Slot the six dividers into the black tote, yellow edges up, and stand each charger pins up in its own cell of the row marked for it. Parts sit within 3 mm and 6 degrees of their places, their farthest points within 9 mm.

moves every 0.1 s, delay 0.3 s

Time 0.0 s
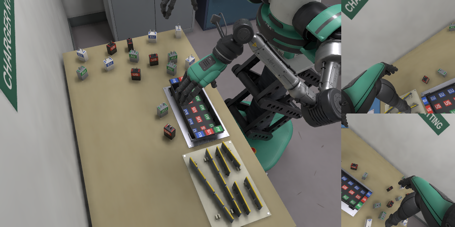C554 R513652480500600500408500462096t515488623i521606624m504606625r487607622l472604602e530634570 L522658390499600500592501539096t515512623i521394624m504394625r488393622l472396602e610657371

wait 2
Li501500500r500511501l500502501
Li502500500m501500500r500542494l502524507
Li502500500m502500500r502563467l506554496
Lr503550448l507561468
Lr502523457l505538455
Ll501510466
Ll500499484
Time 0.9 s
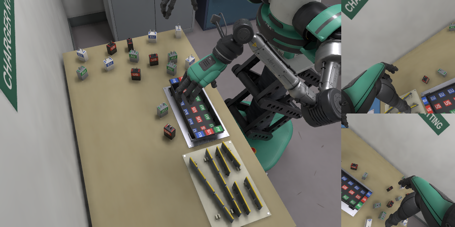C554 R513652480500600500408500462096t515488623i521606624m504606625r487607622l472604602e530634570 L522658390500600500592500539096t515512623i523395624m505394625r488438613l474424609e610657371

Li501502501r500499495
L502504497t500494501i501509501m500506500l501500497
L506512491t500489501i500514501m500512500
L509518486500500501500t500489501i500512500m500512500
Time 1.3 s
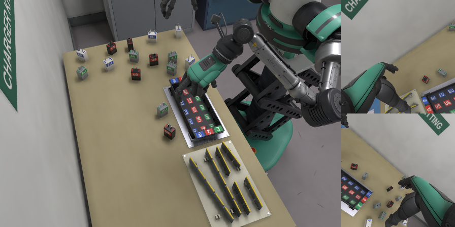C554 R513651480500600500408500462096t515488623i521606624m504606625r487607622l472604602e530634570 L522658390500600500592500539096t515512623i523394624m506394625r490461570l478461563e610657371

L510521484t500488500i500510500m500512500
R501499500 L510522484499501501500t500487500i500511500m500512500
L510522484499501501500t500488500i500511500m500512500
L510522484t500487500i500511500m500512500
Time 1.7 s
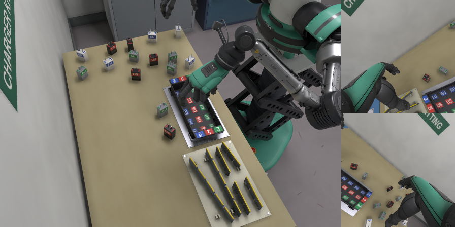C554 R513652480500600499408500462096t515488623i521606624m504606625r487607622l472604602e530634570 L524663386499600500592501539081t515502624i524408626m506404625r490460566l479461560e615659370

L510522483500500501500t500489500i500512500m500512500
L510522483t500490500i500512500m500512500
L510522483500500501500t500491500i500513500m500512500
L510522484t500491500i500506500m500512500
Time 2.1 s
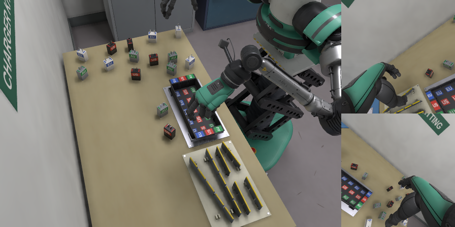C554 R513651480500600499408500462096t515488623i521606624m504606625r487607622l472604602e530634570 L528673379498600499592502539052t515488624i524421626m506419625r490460566l479461560e626662368

L511522484499500501500t500490500i500506500m500505500
L511522484t500500499i500502500
L510522483500501501500t501491497i499508498m500506498r500500499l500500498
L510522483500501501500t500498500i500501500m500502500r500500499l500500499
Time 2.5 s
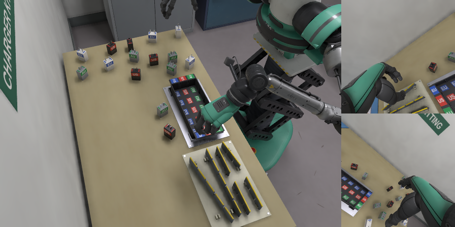C554 R513651480500600499408500462096t515488623i521606624m504606625r487607622l472604602e530634570 L532681373497600499592504538028t515477624i524435626m506433626r490460566l479461560e636663367

L510523484500500501500r501500500
L510523484499500501500t499500502r500500501l500500501
L510522483499500501500t500491498i499504498m500505498r500500499l500500499
L510521483t500499500i500499500m501500500r499500500l500500501
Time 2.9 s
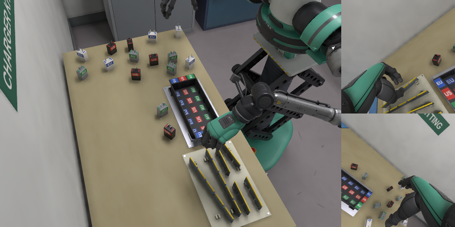C554 R513651480500600499408500462096t515488623i521606624m504606625r487607622l472604602e530634570 L536692364495600498592505538012t516468623i523441625m506440625r490460566l479461559e645662367

L510522484500500501500i500499500
L510522484m500497501r500500501l500500501
L510521484500500501500
L509519486499501502500
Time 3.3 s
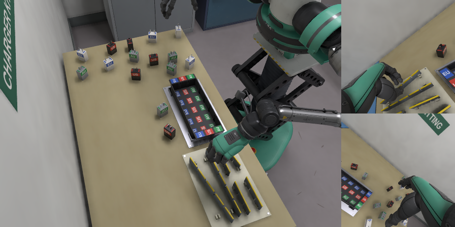C554 R513651480500600499408500462096t515488623i521606624m504606625r487607622l472604602e530634570 L541702357494600497592507538008t515464623i523441625m506441624r490460565l479461559e651660367

L508518488
L507515489
L506512491
L504508493
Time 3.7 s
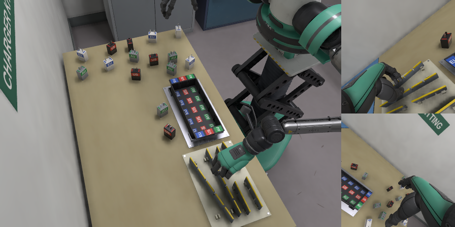C554 R513651480500600500408500462096t515488623i521606624m504606625r487607622l472604602e530634570 L544711350492600497593509537014t515468624i524439625m506439625r490460566l478461560e655658368

hold
L500500500
hold
hold
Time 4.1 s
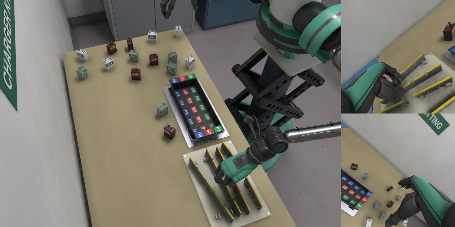C554 R513651480500600500408500462096t515488623i521606624m504606625r487607622l472604602e530634570 L547717347492600497593509537014t515468624i524439625m506439625r490460566l478461560e657657368

hold
L498505504500501501500
L496511507
L498514506
L500513502t500497500i500502500m500503500
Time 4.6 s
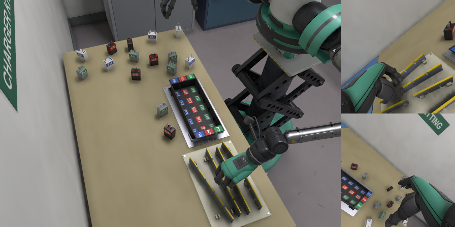C554 R513651480500600500408500462096t515488623i521606624m504606625r487607622l472604602e530634570 L547717346492600497593509537014t515468624i524439625m506439625r490460566l478461560e657657368

L500510500t500495500i500505500m500505500
L500506500t500495500m500505500
L500503500t500495500i500505500m500505500
Lt500496500i500505500m500505500
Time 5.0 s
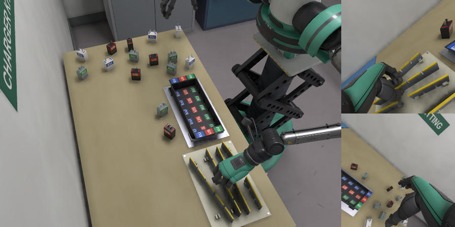C554 R513651480500600500408500462096t515488623i521606624m504606625r487607622l472604602e530634570 L546723348491600497593510536013t515467624i524440625m506439625r490460566l478461560e656659368

Lt500496500i500505500m500505500
Lt500497499i500502499m500501499
Lt501489496i499504498m500504497r500500498l501500498
Lt502481492i498507496m499507495r500500497
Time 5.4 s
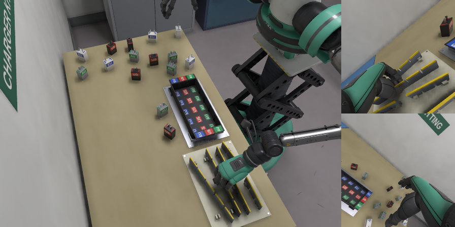C554 R513651480500600500408500462096t515488623i521606624m504606625r487607622l472604602e530634570 L546724348491600497593510536002t515462624i524445626m506445626r490460566l478461560e655660368

Lt502481491i498508496m499509495r500500497l501499497
L500499500t502481492i498509496r500500497
L500497500t502482493m500509496r500500497l501500497
L500495500r500500497l500500498
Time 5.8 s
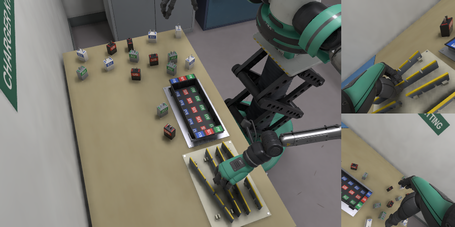C554 R513651480500600500408500462096t515488623i521606624m504606625r487607622l472604602e530634570 L546724348491600497593510536000t515460624i524447625m506446625r490460565l479461558e655660368

L500493500r500500497l500500498
L500491500r500500497l500500498
L500489500
L500488500r500499498l500499498
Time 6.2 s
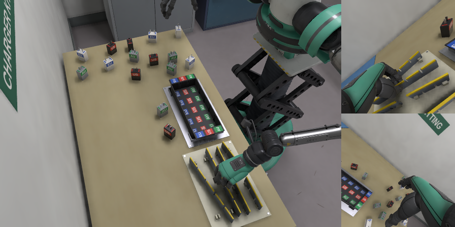C554 R513651480500600500408500462096t515488623i521606624m504606625r487607622l472604602e530634570 L546724348491600497593510536000t515459624i524447625m507446625r490460561l479460555e655660368

L501488500
L501489500
Lr500499499l500499499
hold
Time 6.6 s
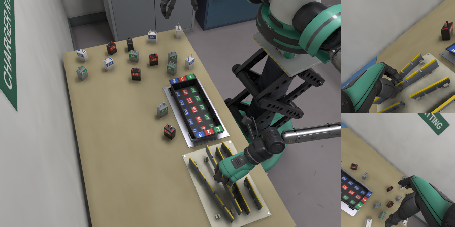C554 R513651480500600500408500462096t515488623i521606624m504606625r487607622l472604602e530634570 L546719348491599497593510536000t515459624i524447625m507446625r490460558l479460553e656659368

hold
L497488509t502483493r499499499
L494477520500501500500t502484494i497508497m499508496
L490478533t502485494r499499499
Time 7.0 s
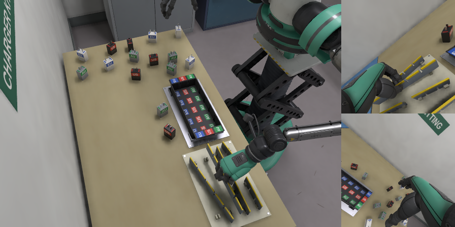C554 R513651480500600500408500462096t515488623i521606624m504606625r487607622l472604602e530634570 L546716348491600497593510536000t515459624i524447625m507446625r490459557l478459552e657658368

L487486544i498508497r500499499
L485492549499501500500t502486495i499508497e485510498
L485496549m499507496
L485499550t501487495
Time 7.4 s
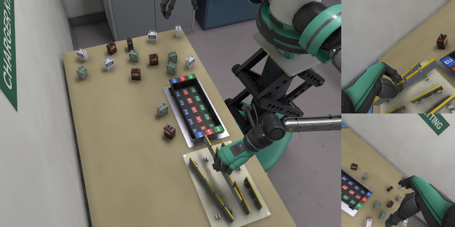C554 R513651480500600500408500462096t515488623i521606624m504606625r487607622l472604602e530634570 L544710356491600497593510535000t516459624i523446625m507447625r490458556l478458551e656658368

L486502550500501499500
L486501550
L485501550500501500500i498506498m499506497
L485501550
